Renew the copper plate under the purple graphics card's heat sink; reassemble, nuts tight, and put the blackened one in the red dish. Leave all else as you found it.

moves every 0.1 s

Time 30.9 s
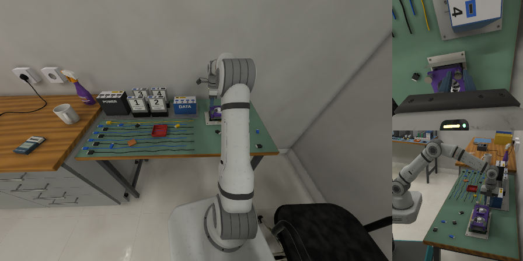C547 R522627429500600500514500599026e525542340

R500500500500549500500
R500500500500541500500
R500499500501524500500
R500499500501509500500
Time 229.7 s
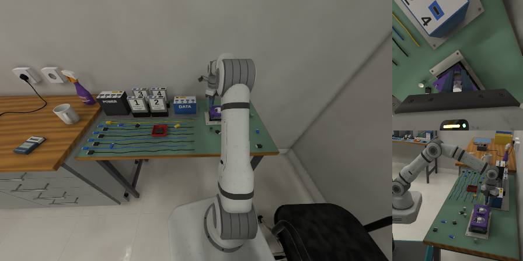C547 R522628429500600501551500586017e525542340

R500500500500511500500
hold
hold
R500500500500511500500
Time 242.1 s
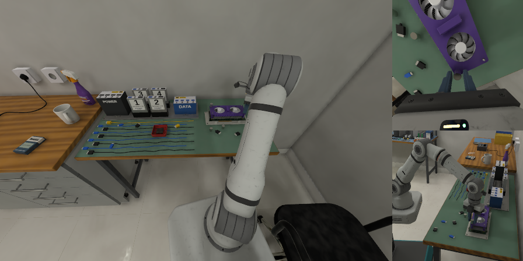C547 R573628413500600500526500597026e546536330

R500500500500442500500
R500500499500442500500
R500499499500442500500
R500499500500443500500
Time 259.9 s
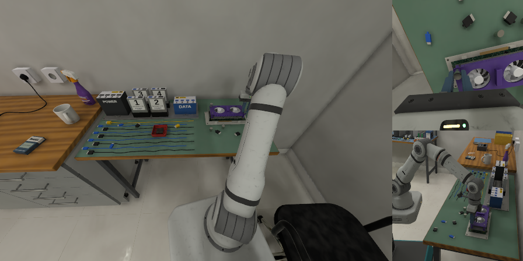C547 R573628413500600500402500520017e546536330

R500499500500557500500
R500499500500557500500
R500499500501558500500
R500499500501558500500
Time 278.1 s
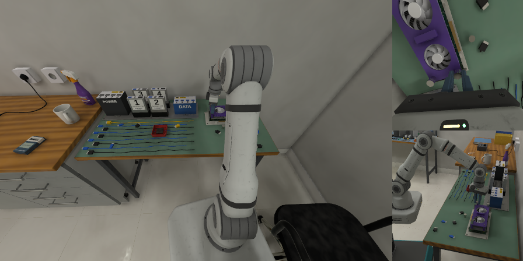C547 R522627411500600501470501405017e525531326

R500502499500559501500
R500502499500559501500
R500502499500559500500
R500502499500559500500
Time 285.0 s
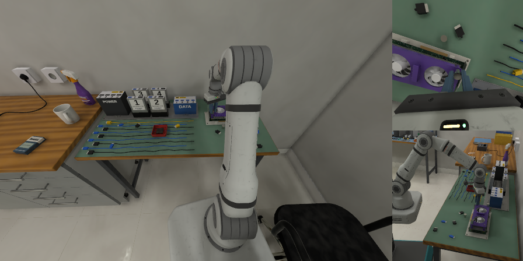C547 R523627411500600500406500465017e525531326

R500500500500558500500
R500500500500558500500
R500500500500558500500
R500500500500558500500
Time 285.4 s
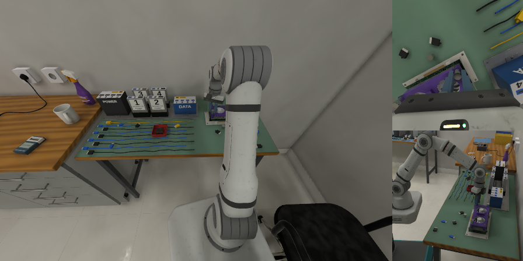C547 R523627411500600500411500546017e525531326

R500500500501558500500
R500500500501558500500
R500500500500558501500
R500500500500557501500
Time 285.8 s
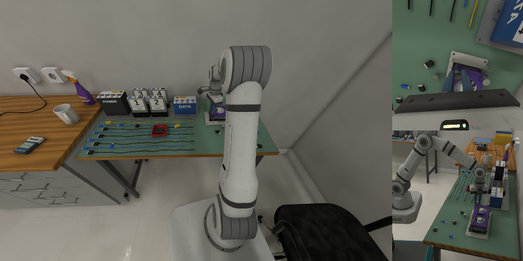C547 R523627411500600500473500596017e525531326

R500500500501557500500
R500500500500558500500
R500500500500558500500
R500500500500558500500
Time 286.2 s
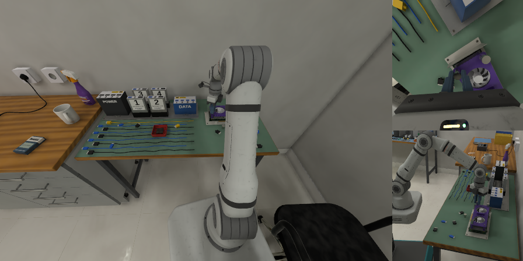C547 R523628411500600500552500585017e525531326

R500500500501557500500
R500500500501552500500
R500500500500543500500
R500500500500526500500
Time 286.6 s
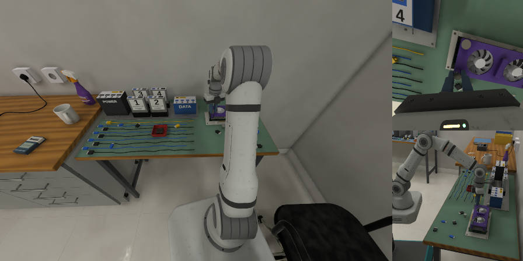C547 R523628411500600501596500529017e525531326

hold
hold
hold
R500500500500499500510
R500500500500495500509
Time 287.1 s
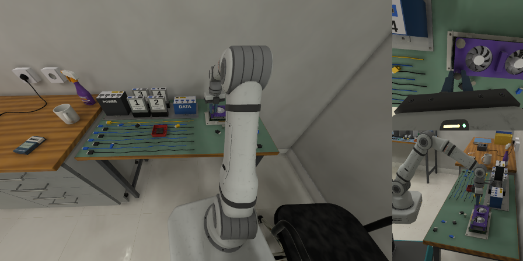C547 R523628411500600501598500521017e525531326

R500500500500482500500
R500499500500467500500
R500499500500453500500
R500499500500446500500
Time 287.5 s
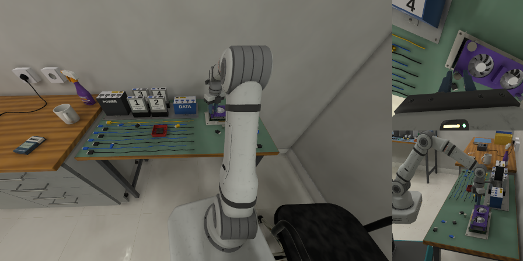C547 R523627411500600501581500559026e525531326

R500500500500443500500
R500500500500442500500
R500500499500442500500
R500500499500443500500
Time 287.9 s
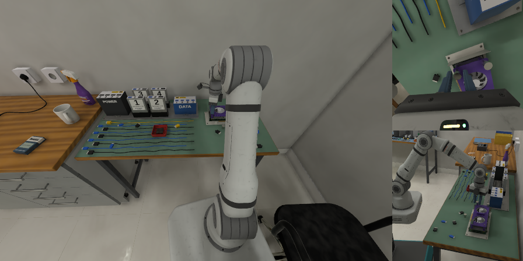C547 R522627411500600501512499599026e525531326

R500500500500443500500
R500500500500442500500
R500500500500442500500
R500499500500442500500
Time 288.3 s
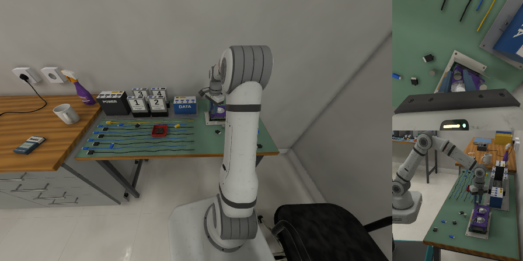C547 R522628411500600501436499577026e525531326

R500499500500442499500
R500500500500442499500
R500500500500442500500
R501500500500443500500
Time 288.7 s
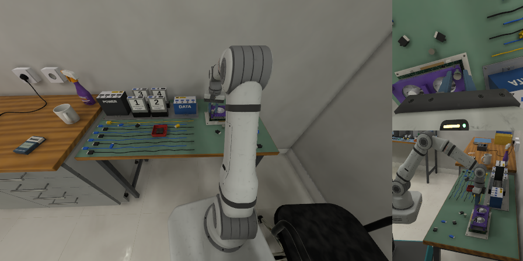C547 R522627411500600501400500505026e525531326

R501500500500443500500
R500500500500442500500
R500500500500442500500
R500500500500442499500
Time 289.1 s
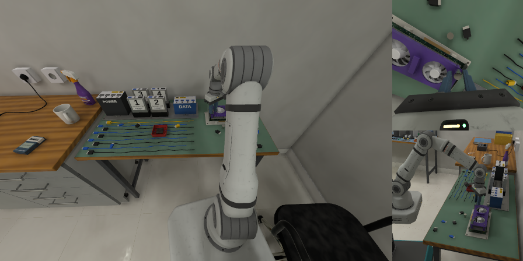C547 R523628411499600501428500430026e525531326

R500499499500442499500
R499499500500442500500
R500500500500443500500
R500500500500444500500
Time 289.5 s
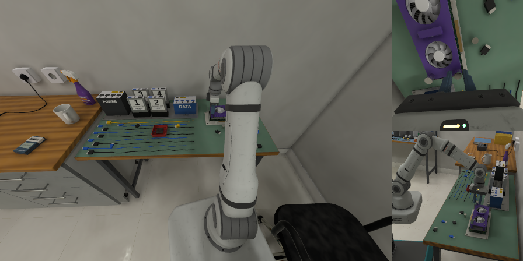C547 R522627411500600501502501400026e525531326

R500500499500448500500
R500499500500456500500
R500500500500474500500
R500500500
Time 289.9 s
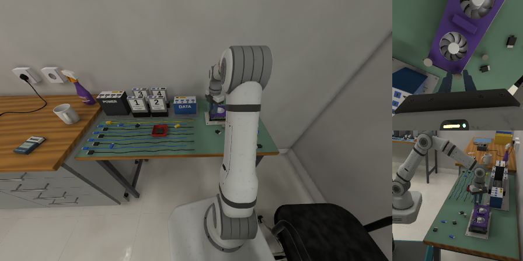C547 R523627411500600500558500419026e525531326

hold
R500499500501500500500
hold
R500500500500500500500
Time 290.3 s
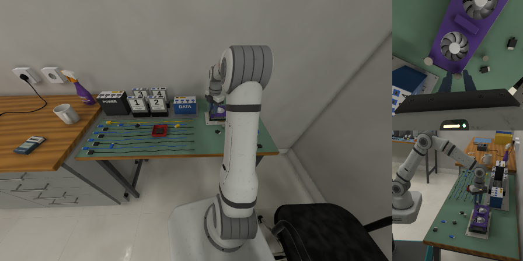C547 R522627411500600501559501420026e525531326

R500500500500500500474
R500500500500501500500
R500499499500505500500
R500500500500519500500
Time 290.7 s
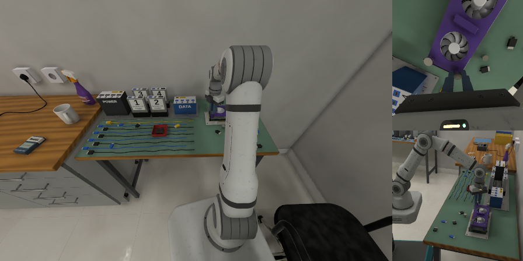C547 R523628411500600501557501418017e525531326

R500500500500534500500
R500500500500546500500
R500500500500553501500
R500500500500557501500
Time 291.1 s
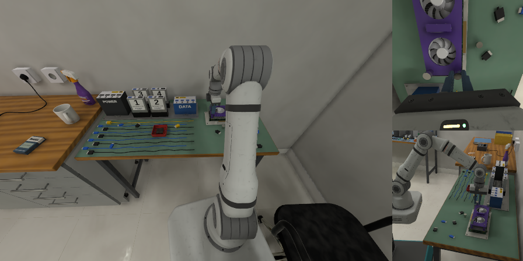C547 R523628411500600501501501400017e525531326

R500500500500558501500
R500500500500558500500
R500500500500558500500
R500500500500558501500
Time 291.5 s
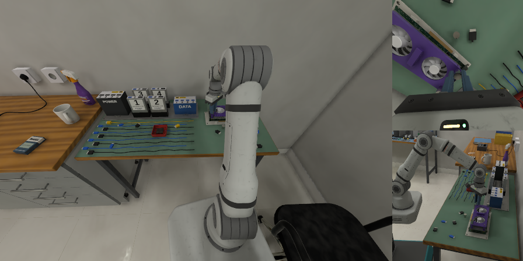C547 R523628411500600501427501431017e525531326

R500500500500558501500
R500500500500558501500
R500500500500557501500
R500500500500557501500
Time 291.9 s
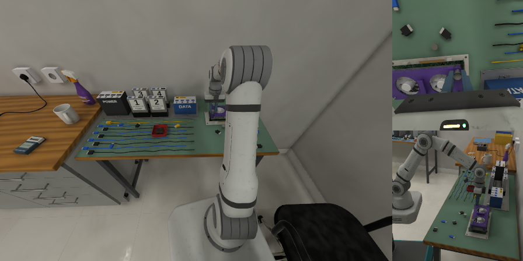C547 R523628411500600501400500506017e525531326

R500500500500558501500
R500500500500558501500
R500500500500558501500
R500500500500558501500
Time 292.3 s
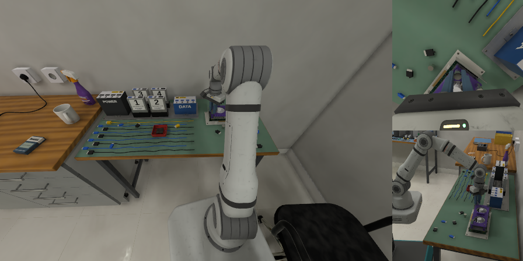C547 R523628411500600500437500577017e525531326

R500500500500558500500
R500500500500558500500
R500500500501558500500
R500500500501557500500
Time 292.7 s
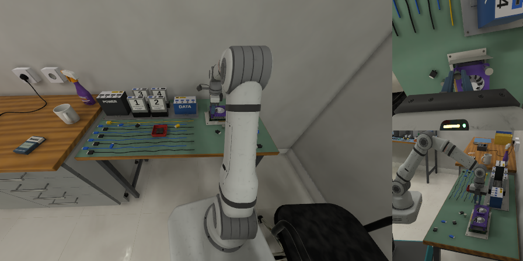C547 R523628411500600500514500599017e525531326

R500500500500557500500
R500500500500558500500
R500500500500557500500
R500500500500552500500
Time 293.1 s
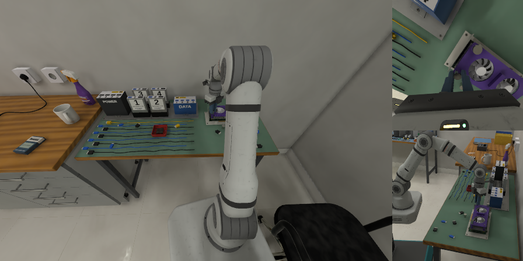C547 R523628411500600500582500558017e525531326

R500500500500543500500
R500500500501526500500
hold
R500500500500502500500
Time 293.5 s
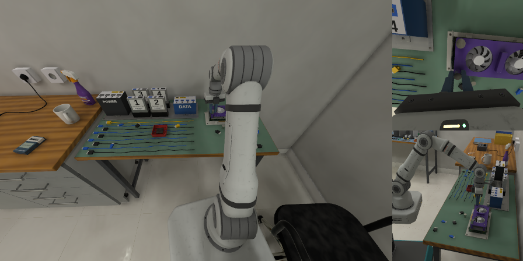C547 R523628411500600501598500521017e525531326

hold
hold
R500500500500499500510
R500500500500495500509
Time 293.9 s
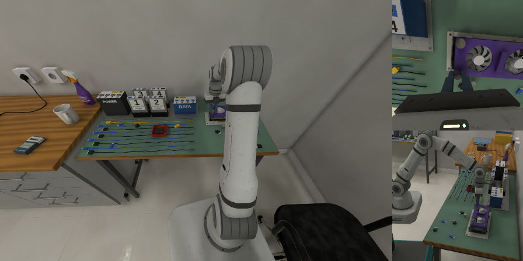C547 R523628411500600501598500521017e525531326

R500500500500481500500
R500500500500466500500
R500499500500454500500
R500499499500447500500
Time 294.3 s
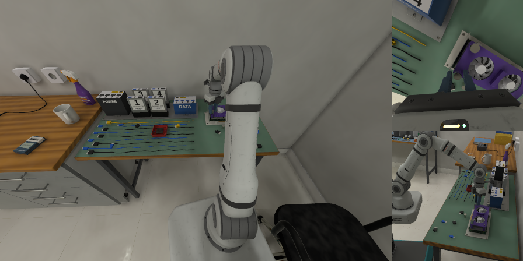C547 R522628411500600501575500566026e525531326

R500499500500443500500
R500500500500442500500
R500500500500442500500
R500500500500442500500
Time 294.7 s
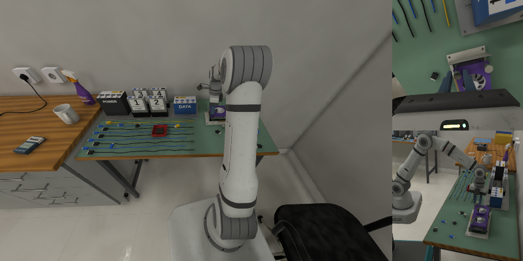C547 R522628411499600501502499600026e525531326

R500500500500442500500
R500500500500442499500
R500500499500442499500
R500499499500443500500
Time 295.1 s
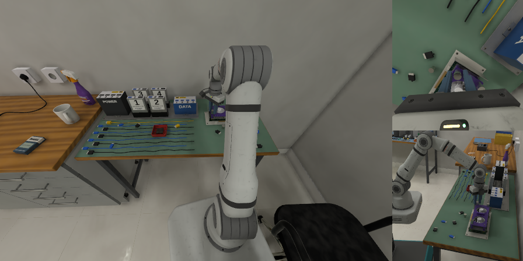C547 R522628411500600501428500569026e525531326

R501500500500443500500
R501500500500442500500
R500500500500442500500
R500499500500442500500
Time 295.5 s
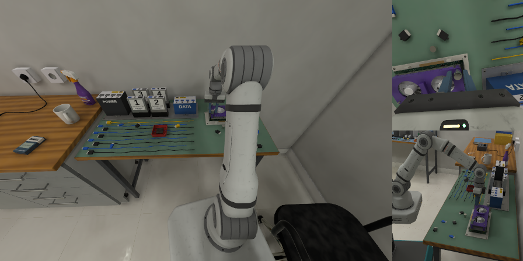C547 R523628411499600501400499495026e525531326

R500500500500442499500
R500500500500442499500
R499500500500443500500
R500499500500443500500
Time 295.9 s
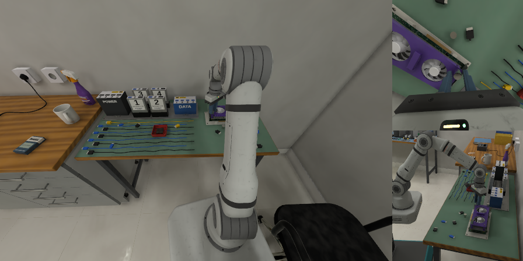C547 R522628411500600501436500423026e525531326

R500500500500442500500
R500500500500442500500
R500500500500442500500
R500499500500443500500
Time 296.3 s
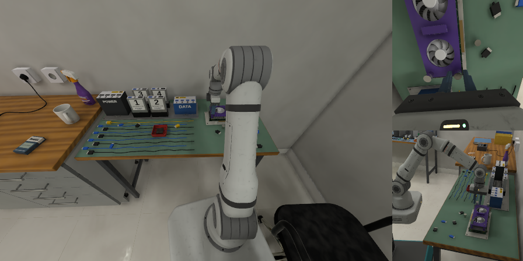C547 R523628411500600500513500401026e525531326

R500499499501449500500
R500500500501457500500
R500500500500474500500
R500500500500490499500
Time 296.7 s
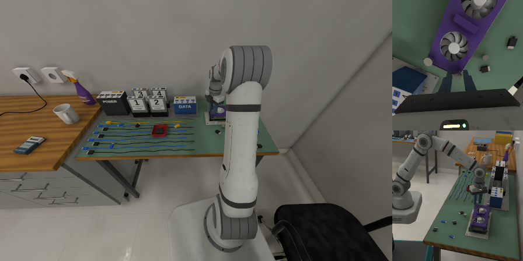C547 R522628411499600501559501419026e525531326

hold
R500499499500500500500
hold
hold
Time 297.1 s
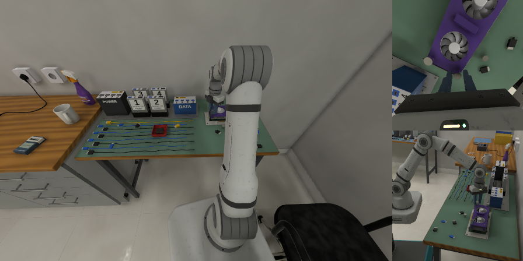C547 R522628411500600501559501420026e525531326

R500500500500501500474
R500500501500505500500
R500500501500519500500
R500500500500534500500
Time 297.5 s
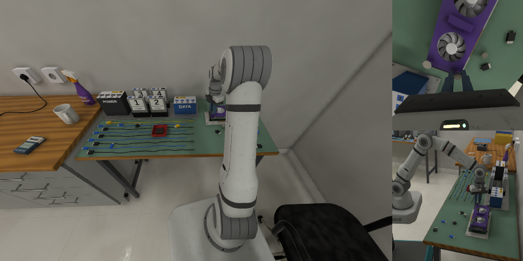C547 R523628411500600501544501410017e525531326

R500500500500546500500
R500500500500553500500
R500500500500557500500
R500500500500558500500
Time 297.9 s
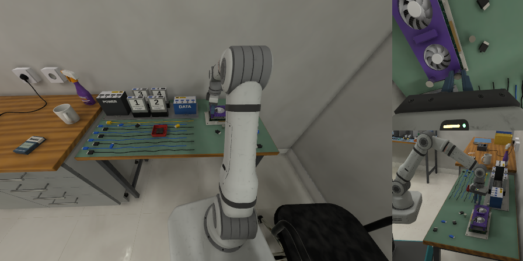C547 R523628411500600500471500404017e525531326

R500500500500558500500
R500500500500558500500
R500500500501558500500
R500500500501558500500
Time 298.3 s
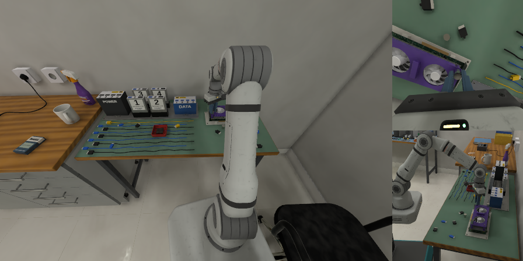C547 R523628411500600501410500457017e525531326

R500500500500558501500
R500500500500558501500
R500500500500557500500
R500500500500557500500
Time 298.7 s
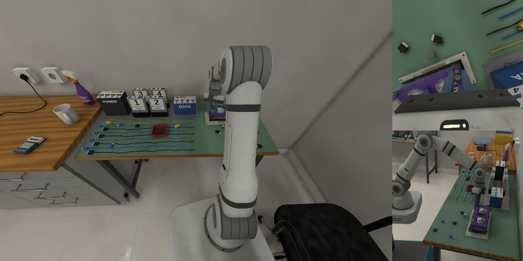C547 R523628411500600500407500536017e525531326

R500500500500558501500
R500500500500558501500
R500500500500558500500
R500500500501558500500
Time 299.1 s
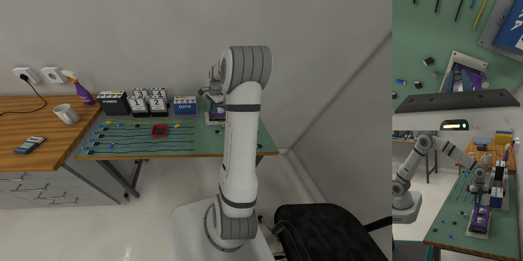C547 R523628411500600500463500593017e525531326

R500500500501558500500
R500500500500558500500
R500500500500558500500
R500500500501558500500
